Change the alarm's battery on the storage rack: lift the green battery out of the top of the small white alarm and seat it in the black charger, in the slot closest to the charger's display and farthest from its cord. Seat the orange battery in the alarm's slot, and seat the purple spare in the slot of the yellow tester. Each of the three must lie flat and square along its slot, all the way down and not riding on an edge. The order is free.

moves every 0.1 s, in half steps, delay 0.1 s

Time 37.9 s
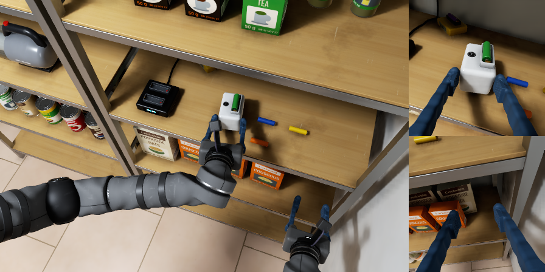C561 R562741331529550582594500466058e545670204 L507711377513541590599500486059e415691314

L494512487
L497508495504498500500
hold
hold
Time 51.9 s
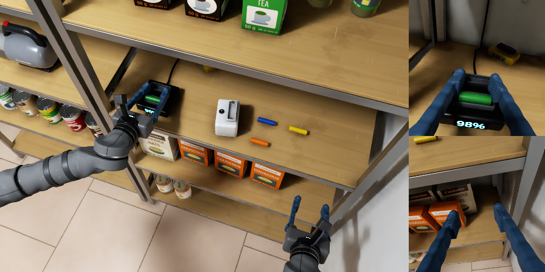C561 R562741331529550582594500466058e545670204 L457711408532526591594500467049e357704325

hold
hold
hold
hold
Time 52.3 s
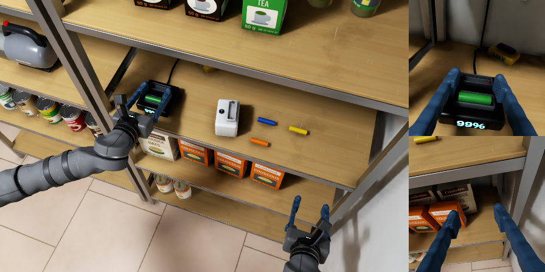C561 R562741331529550582594500466058e545670204 L457711408532526591594500467057e357704325

L500490496500500500506
L503480492
L515470481495502503500
L535464467487504506500
L564460448478508511500
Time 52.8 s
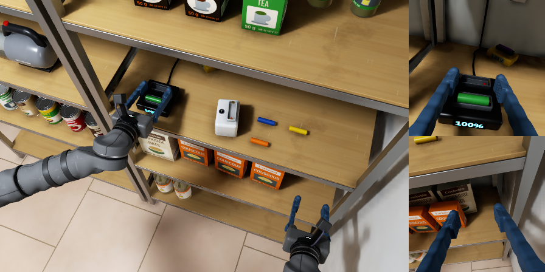C561 R562741331529550582594500466058e545670204 L458708406532527591594500466063e359704325

L591458431470510512500
L609458419465510515500
L622462413463510516500
L627468410465510515500
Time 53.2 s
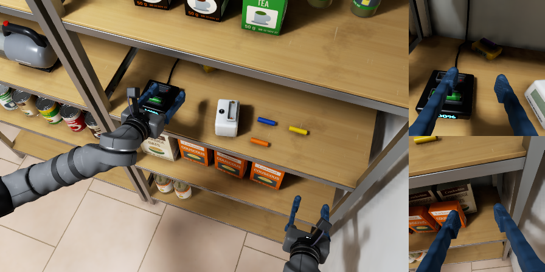C561 R562741331529550582594500466058e545670204 L472702396534543584593500462063e377704324

L632474410469508513500
L634482414472506512500
L637488416478504511500
L639498420486502507500
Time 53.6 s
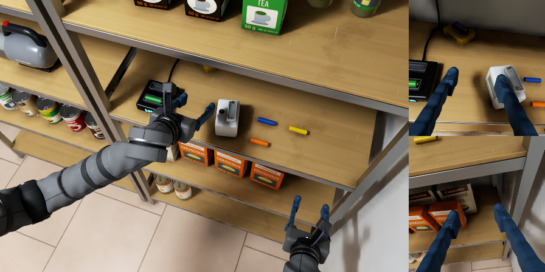C561 R562741331529550582594500466058e545670204 L493698383534559573591500458063e402698318

L639508424
L635524435505496497500
L627538446518492491500
L603550465528488488500
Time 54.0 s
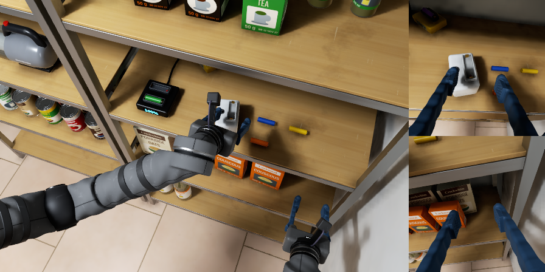C561 R562741331529550582594500466058e545670204 L515700372532562572591501459063e419689312

L576554482531488487500
L547548497527492487500
L527542505522496489500e512490496
L512530505e503492505
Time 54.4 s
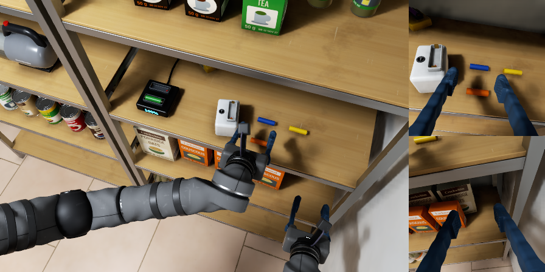C561 R562741331529550582594500466058e545670204 L527708368530548582594501465063e425685308

L505522506507498496500e501492511
hold
hold
hold
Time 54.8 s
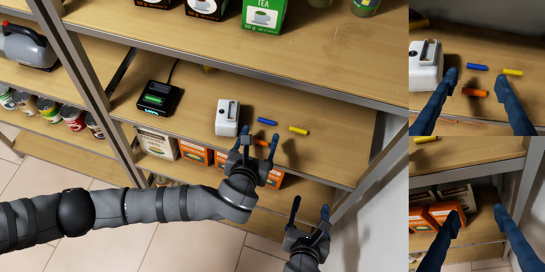C561 R562741331529550582594500466058e545670204 L528711369530544585594500466063e425684309

hold
L502510504
L503520505
L505530506
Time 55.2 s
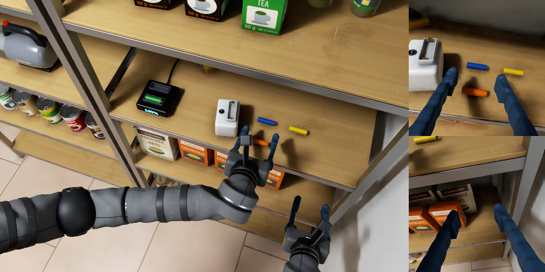C561 R562741331529550582594500466058e545670204 L528712370530544585594501466063e425684309

L505534506
L504530504
L502526504
L501518502
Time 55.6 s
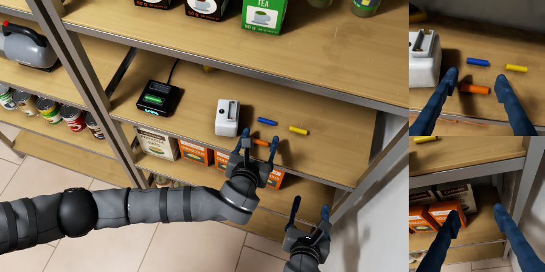C561 R562741331529550582594500466058e545670204 L529717370530544585594500467063e426683309

hold
hold
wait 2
L500502500500500500477
hold
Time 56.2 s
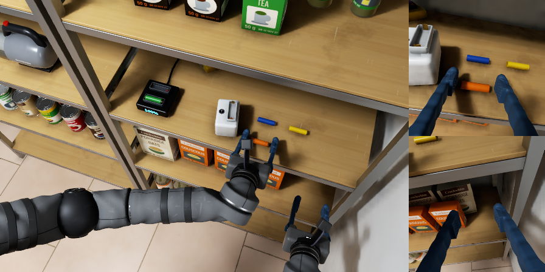C561 R562741331529550582594500466058e545670204 L529719371530544585594500466063e426683308

hold
hold
hold
hold
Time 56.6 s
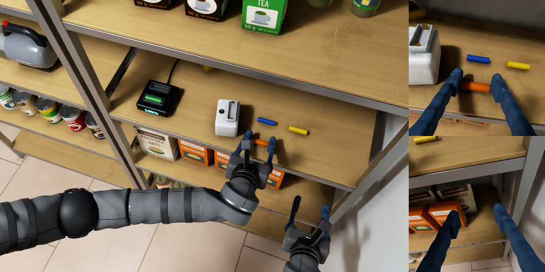C561 R562741331529550582594500466058e545670204 L529719371530544585594500466047e426683308

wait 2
L500490500500500500490
L502480499501502497500
L506470499502508490500
L512464501506516481500
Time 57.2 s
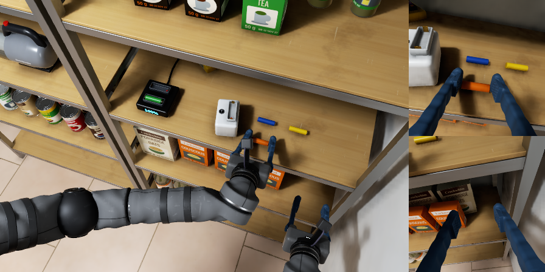C561 R562741331529550582594500466058e545670204 L529717370532543585594499465047e425684309

L518462500511530472500
L521460501516544465500
L520460499520556463500
L516462501522562467500
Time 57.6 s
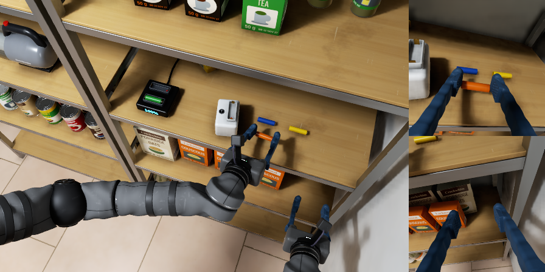C561 R562741331529550582594500467058e545670204 L532710371553530579584488448047e414689319

L509464500524564472500
L504466503525564479500
L496468506526564485500
L489468510525564492500
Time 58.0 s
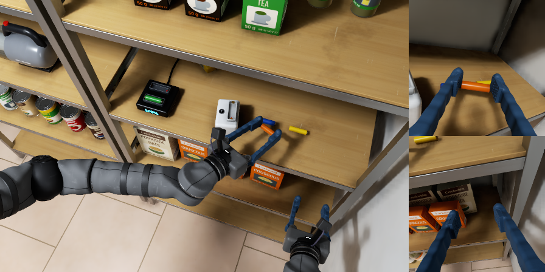C561 R562741331529549582594500467058e545670204 L534704371580512560561487422047e399687333

L482470513523564497500
L477470516522562505500
L471474519521558510500
L467476523517552516500
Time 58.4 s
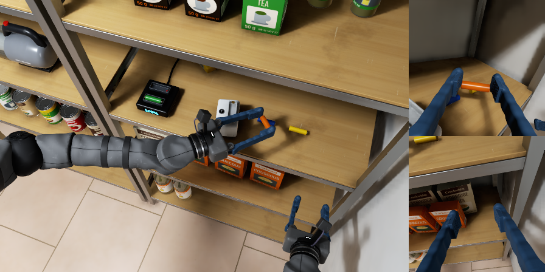C561 R562741331529550582594500467058e545670204 L531699373595506531532498405047e387680344

L460478527513548522500
L454478529511546526500
L444480532505546533500
L439482535502544539500
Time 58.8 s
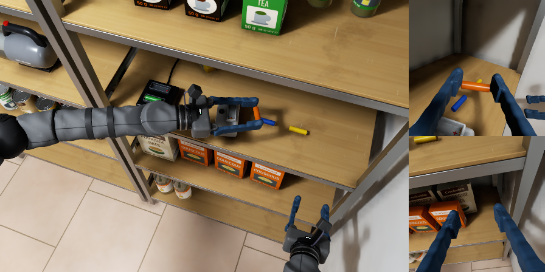C561 R562741331529550582594500467058e545670204 L524696378598517507506506400047e380672351

L439482535498536541500
L443490533495526540500
L453498526492514533500
L463504520493508526500
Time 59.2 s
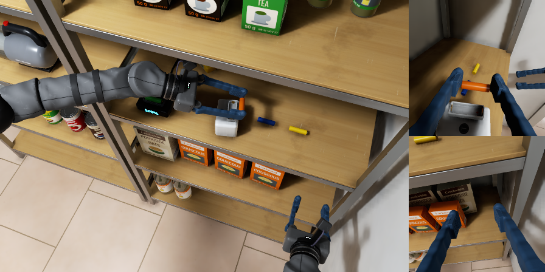C561 R562741331529550582594500466058e545670204 L515694383592537491488504401047e378657358

L476508514494502519500
L487508509
hold
hold
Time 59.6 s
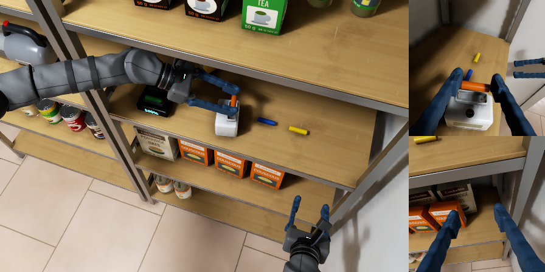C561 R562741331529550582594500466058e545670204 L512695384589544489487500401047e378653359

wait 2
L500502500
L498506501
L498510501500498500500
L498512501
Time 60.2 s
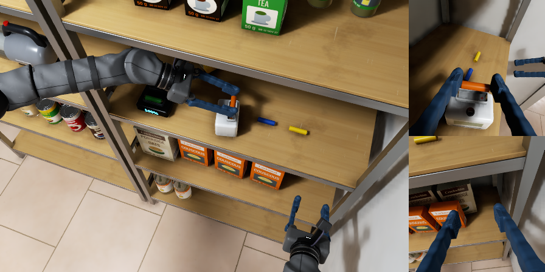C561 R562741331529550582594500466058e545670204 L512696384589544489488500401047e378653359

L498514501
L500514500500498500500
L500514500
L500514500
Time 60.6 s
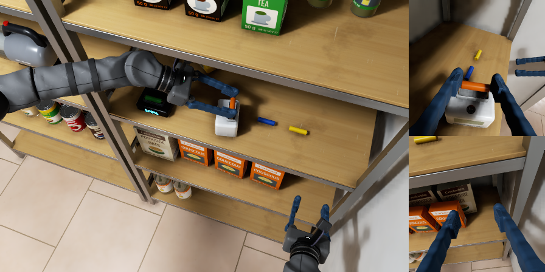C561 R562741331529550582594500466058e545670204 L512698384589544490489500401047e378654358

L500514500
L500514500
L500514500
L500512500
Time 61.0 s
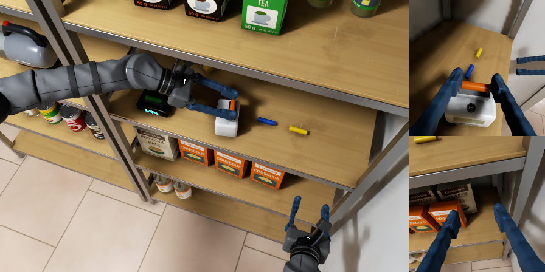C561 R562741331529550582594500466058e545670204 L512701384589544490489500401047e378656358

L500510500
L500508500
L500508500
L500508500
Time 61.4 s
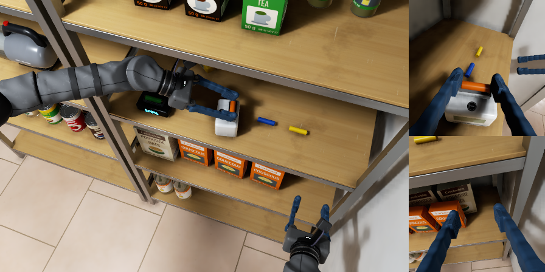C561 R562741331529550582594500466058e545670204 L512702385589544490489500401047e378657358

L500500500
hold
hold
hold
hold
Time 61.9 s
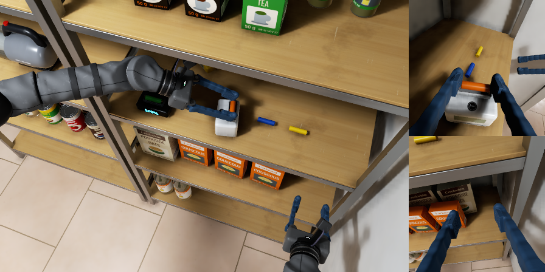C561 R562741331529550582594500466058e545670204 L512702385589544490489500401047e378657358

hold
L500500500500500500510
hold
hold
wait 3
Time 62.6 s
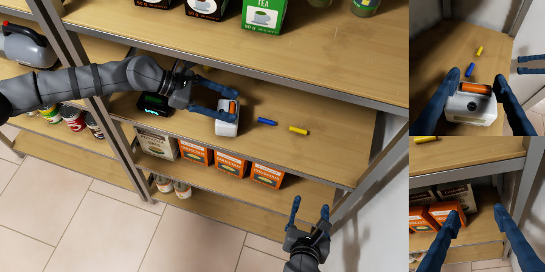C561 R562741331529550582594500466058e545670204 L512702385589544490489500401057e378657358

hold
L500498500500500500525
L497492499
L495482498499500498500
L491472491497496490500
